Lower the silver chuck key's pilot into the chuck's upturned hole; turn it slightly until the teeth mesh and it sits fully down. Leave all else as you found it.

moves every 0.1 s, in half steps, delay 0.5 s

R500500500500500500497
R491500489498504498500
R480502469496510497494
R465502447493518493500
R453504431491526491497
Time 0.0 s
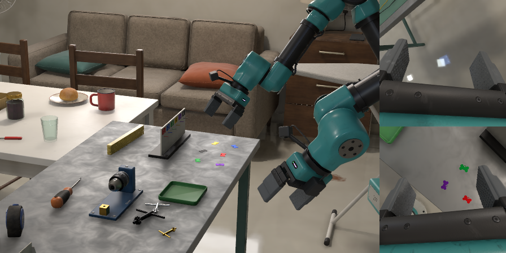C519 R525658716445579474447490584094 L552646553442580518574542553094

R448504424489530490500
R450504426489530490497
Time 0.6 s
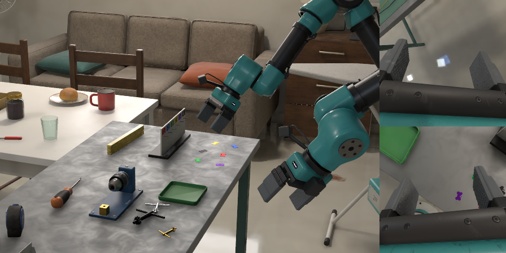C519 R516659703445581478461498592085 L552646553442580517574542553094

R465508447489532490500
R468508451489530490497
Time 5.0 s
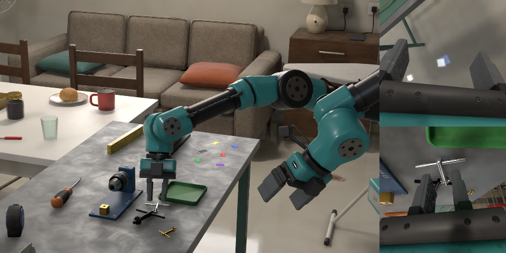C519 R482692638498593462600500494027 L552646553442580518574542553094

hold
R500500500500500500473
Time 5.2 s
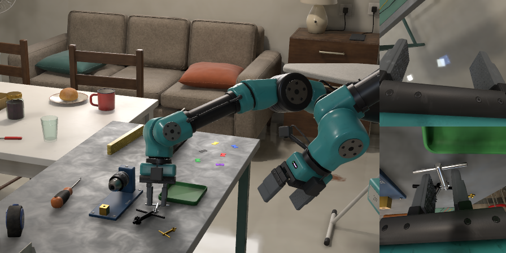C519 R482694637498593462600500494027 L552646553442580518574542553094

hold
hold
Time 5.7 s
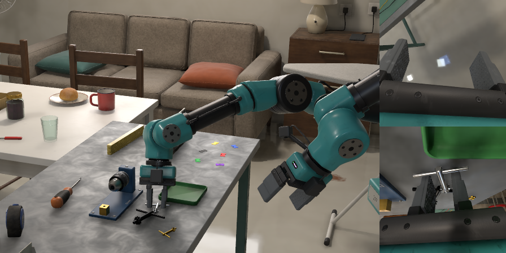C519 R482695637498592462600500494027 L552646553442580518574542553094

R500496500
R498478500505498505500
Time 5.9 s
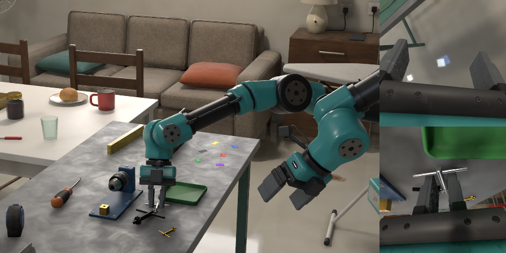C519 R482695637498592462600500494017 L552646553442580518574542553094

R496458499509494509500
R494452501516490514500
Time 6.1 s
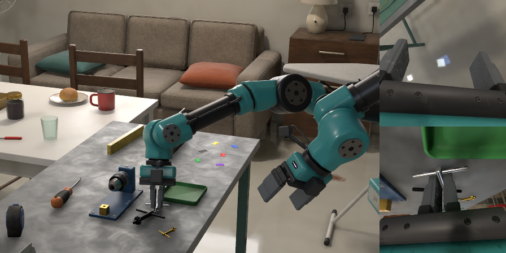C519 R482695637497592462600500494007 L552646553442580518574542553094

R491458505524488517500
R490460503528486518500
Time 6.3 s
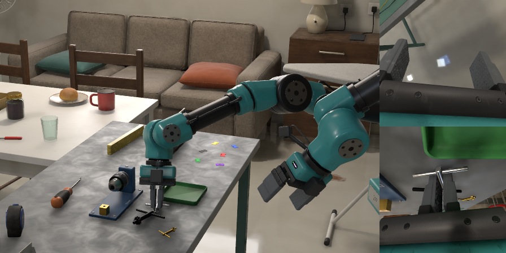C519 R482695637498593462600500494007 L552646553442580518574542553094

R488464500528486518500
R486466502527486520500
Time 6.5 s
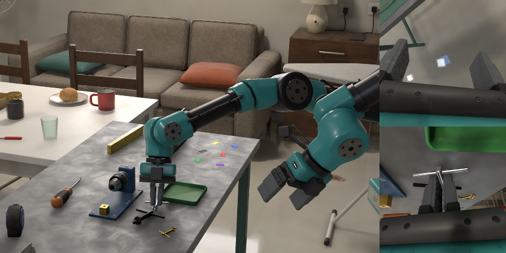C519 R482692637496593464600503495007 L552646553442580518574542553094

R486468502527486520500
R484470500527488520500
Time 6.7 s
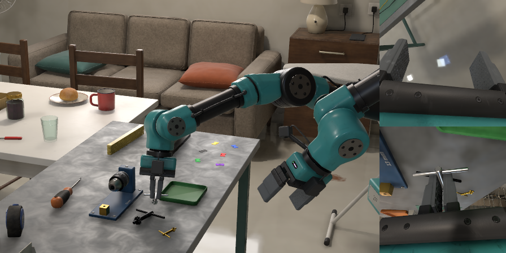C519 R481687637492595471600509500007 L552646553442580518574542553094

R482472499526488518500
R480472499526486518500
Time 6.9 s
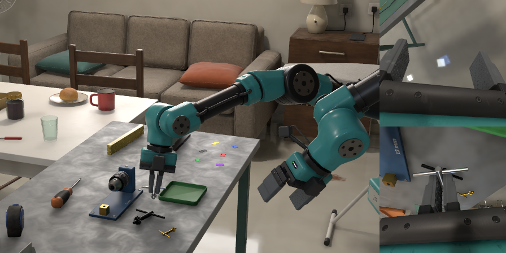C519 R480683638487597480599515507007 L552646553442580518574542553094

R480476501527486520500
R480476499527488520500
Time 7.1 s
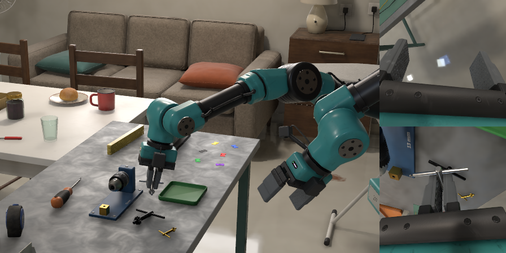C519 R478679638480597489597521514007 L552646553442580518574542553094

R480476497526488518500
R478480497526486518500
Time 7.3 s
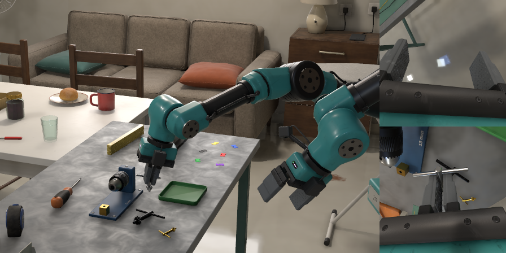C519 R477676638474596498594526521007 L552646553442580518574542553094

R478482499527486520500
R478484499528486518500
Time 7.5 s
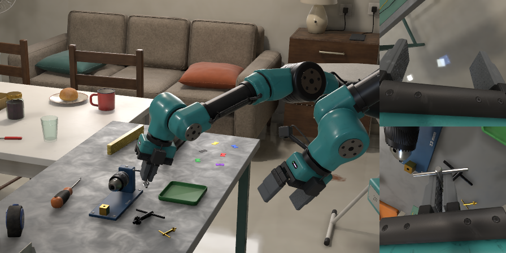C519 R475674638469595504592529527007 L552646553442580518574542553094

R476484497528486518500
R476488497528486518500
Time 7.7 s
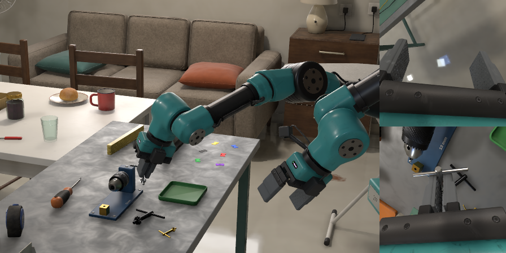C519 R473671638462592512588532535007 L552646553442580518574542553094

R478488497528486518500
R478490497528484516500
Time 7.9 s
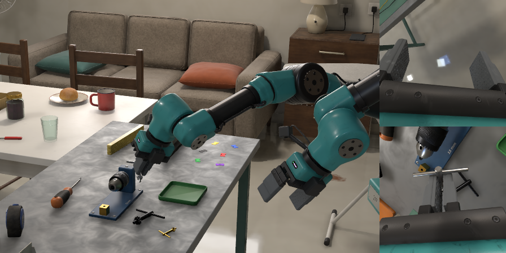C519 R470668638455587519584534543007 L552646553442580518574542553094

R478490497528484516500
R480494499528484516500
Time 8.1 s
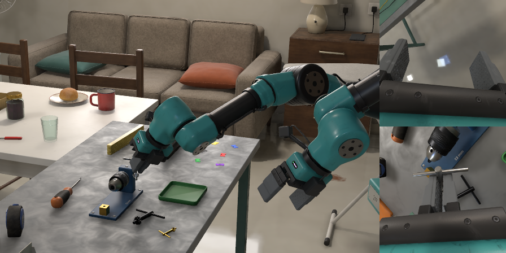C519 R467666637446580527578534553007 L552646553442580518574542553094

R482496498526484516500
R482496498526484516500
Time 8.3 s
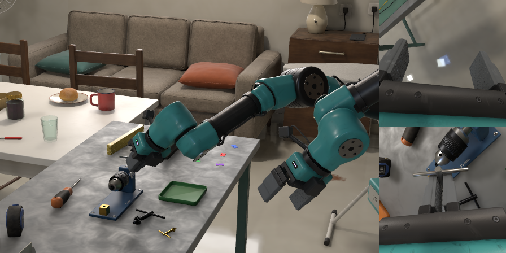C519 R465665637440573532572533560007 L552646553442580518574542553094

R482496496528482514500
R484498496529482512500
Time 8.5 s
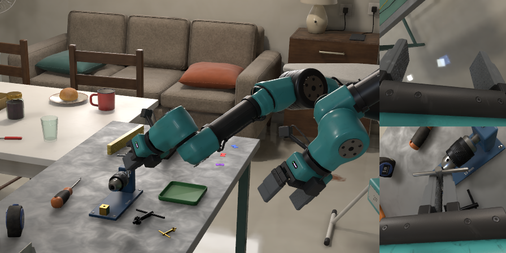C519 R462664637434566536567530568007 L552646553442580518574542553094

R486502496527482512500
R490504499527480512500
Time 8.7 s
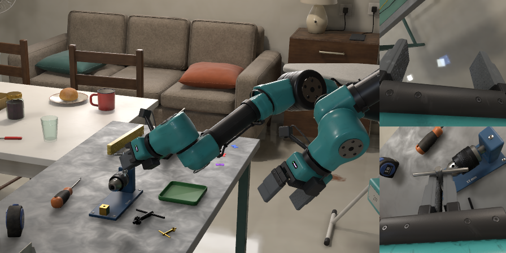C519 R460663636428558538561526575007 L552646553442580518574542553094

R492504499527480512500
R494502497521484509500
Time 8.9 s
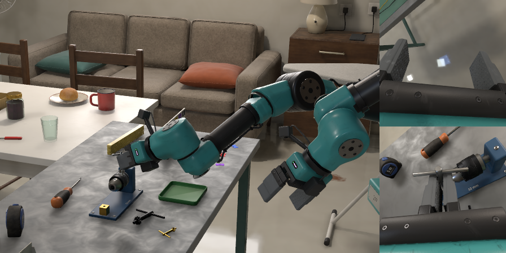C519 R458662636422550539554521581007 L552646553442580518574542553094

R496504499514490504500
R498502500508494501500
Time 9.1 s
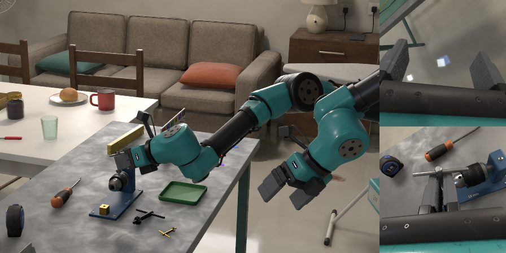C519 R457662635419544538549516586007 L552646553442580518574542553094

hold
R500500500
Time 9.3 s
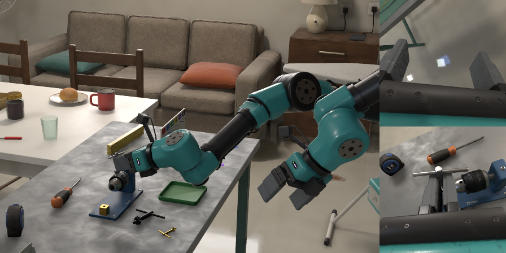C519 R456663635413535536540507591007 L552646553442580518574542553094

hold
hold
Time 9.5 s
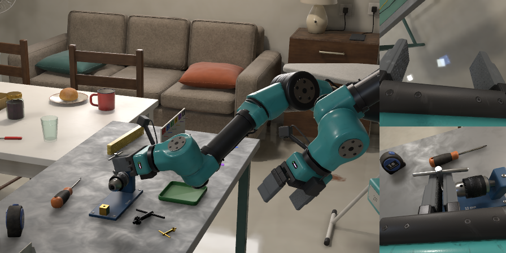C519 R455663635411530533536502593007 L552646553442580518574542553094

R499502510
R495504522
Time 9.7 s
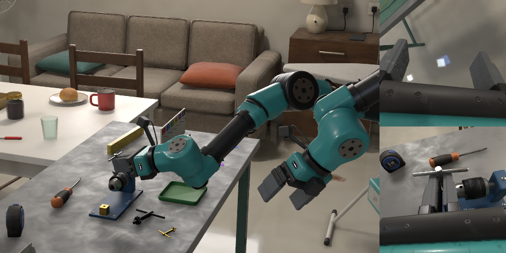C519 R455663635410529532534499594007 L552646553442580518574542553094

R493506533
R493508535
R494512529
R496514514
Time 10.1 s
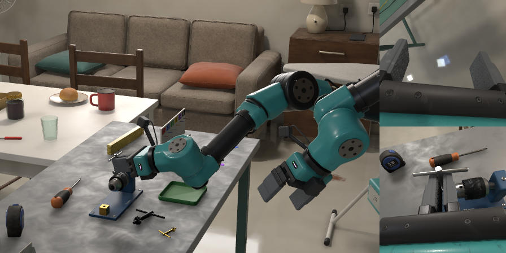C519 R455664635410529532534500594007 L552646553442580518574542553094

R497514504
R500514502
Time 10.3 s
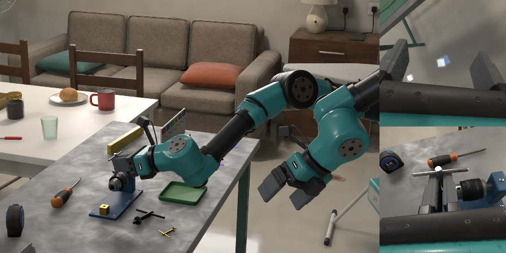C519 R455664637410529533534500594007 L552646553442580518574542553094

hold
hold
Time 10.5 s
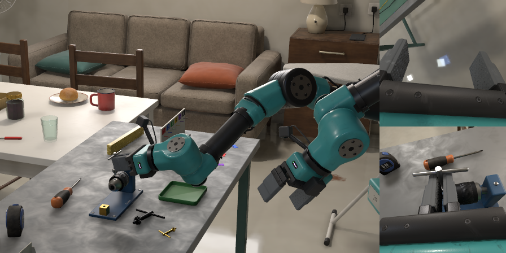C519 R454665640410529533534500594007 L552646553442580518574542553094

R500500500
hold
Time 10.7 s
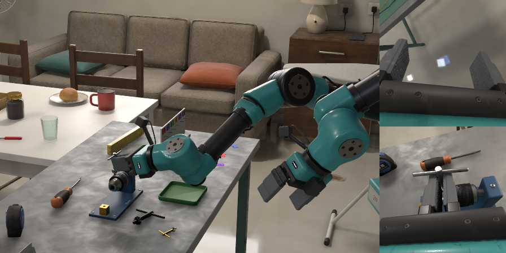C519 R454666643410529532534500594007 L552646553442580518574542553094

hold
R500502500
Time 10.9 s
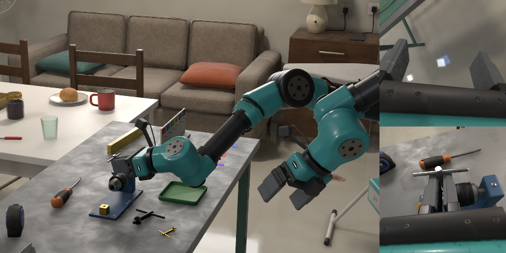C519 R454668643410529532534500594007 L552646553442580518574542553094

R500504500
R500506500
R500506500
R500506500
R500506500
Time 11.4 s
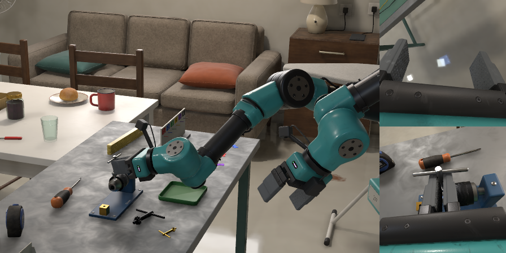C519 R454668643410529532534500594007 L552646553442580518574542553094

R498508500
R498506500
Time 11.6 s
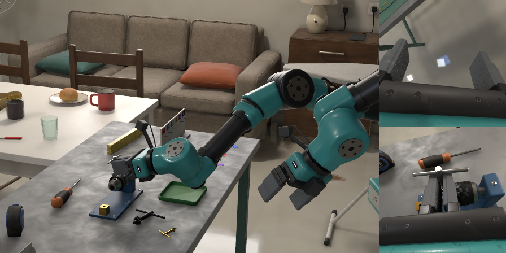C519 R454669643410529532534500594007 L552646553442580518574542553094

R498510500
R500500500
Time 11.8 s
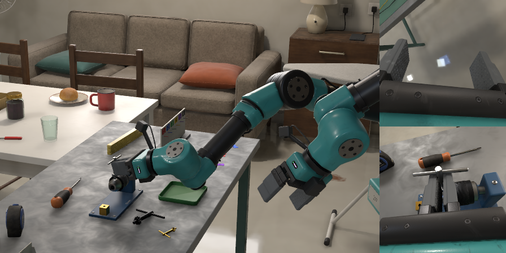C519 R454669643410529533534500594007 L552646553442580518574542553094

hold
hold
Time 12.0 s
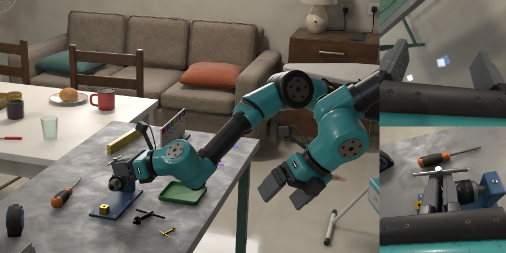C519 R454670643410529533534500594007 L552646553442580518574542553094

hold
hold
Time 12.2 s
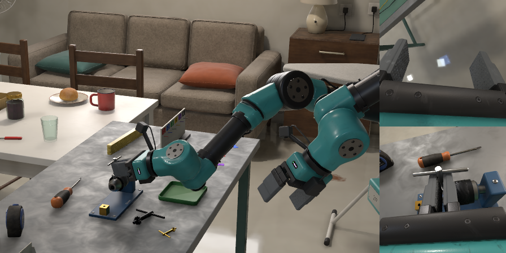C519 R454670643410529533534500594007 L552646553442580518574542553094

hold
R500500500500496502500
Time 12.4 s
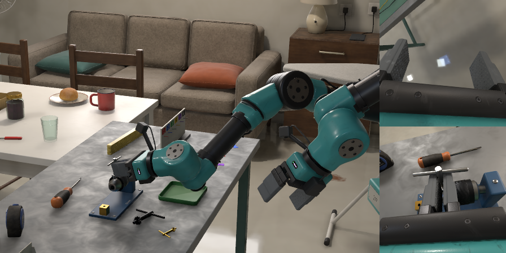C519 R454670643410529533534500594007 L552646553442580518574542553094

R500502500500486502500
R498504502500480500500
R498504502500478500500
R498504502500478500500
